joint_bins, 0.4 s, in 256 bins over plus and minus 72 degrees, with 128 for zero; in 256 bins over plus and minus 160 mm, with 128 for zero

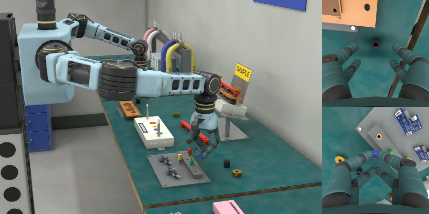R joints 91 63 -101 91 -90 80 69, 499 -347 872, 0 0 -100, -77 64 0, 5, tips 19 -11 130, 19 10 130, -19 5 130, -19 -5 130. L joints 108 74 -126 99 -88 71 118, 445 409 844, 0 0 -100, -10 100 0, 60, tips 19 38 131, 19 -38 131, -19 -38 131, -19 38 131. Torso joints 660. Base. Camera 80 -1548 1436, 22 92 -31, 97 -23 0

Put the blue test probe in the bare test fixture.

131 117 133 143 130 135 153 0 128 128 128 128 128 128 128 128 128 128 128 128 128 128 128 128 128 128 128 137 128 128 128 128 128 128 128 128 128 128 128 128 128 128 128 128
